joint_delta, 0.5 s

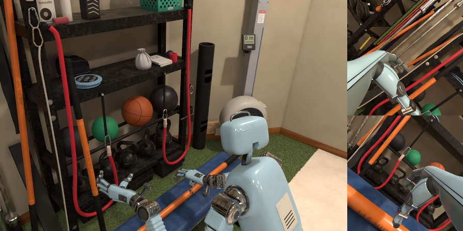R joints 54 43 -52 139 -19 -92 68, 583 -40 542, 27 1 -96, 96 8 27, 94, tips 16 36 128, 25 147 128, 6 146 128, -11 147 123, -28 153 104. L joints 24 43 38 131 36 -44 103, 658 361 809, 69 -72 0, -72 -69 -5, 108, tips 16 -23 127, 25 -155 128, 7 -156 127, -12 -156 123, -28 -156 103. Torso joints 24. Camera -199 936 1660, 59 -65 -47, -73 -68 3

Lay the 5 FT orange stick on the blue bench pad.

R556579640481636548480514t500486498i499507500m500509499r500509500l500504498 L500501501500500499500499t500500500i500501500m500500500r500499499l500500500
